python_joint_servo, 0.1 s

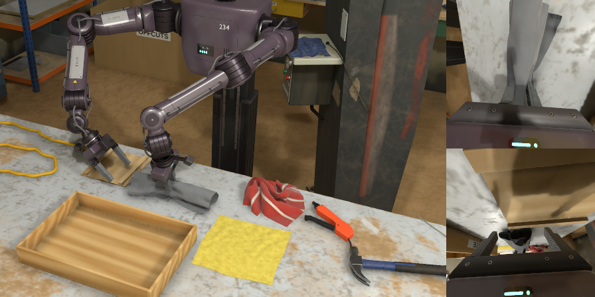R joints 83 57 -119 86 -29 37 37, 488 -206 44, 0 70 -71, -100 0 0, 100. L joints 87 -11 -126 42 -75 39 53, 503 -1 54, -33 1 -94, 94 0 -33, 23. Torso joints 760. Base. Camera 1834 669 1114, -80 -29 -53, -37 93 3
right.servo_j([1.446, 0.996, -2.083, 1.495, -0.505, 0.637, 0.653])
right.gripper.move(0.100)
left.servo_j([1.520, -0.194, -2.203, 0.726, -1.313, 0.688, 0.919])
left.gripper.move(0.023)
torso.move(0.760)
base.move(0.000, 0.000, 0.000)

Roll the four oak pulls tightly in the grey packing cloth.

right.servo_j([1.449, 0.997, -2.083, 1.496, -0.507, 0.637, 0.654])
left.servo_j([1.503, -0.281, -2.358, 0.603, -1.306, 0.876, 0.877])
left.gripper.move(0.021)
torso.move(0.759)
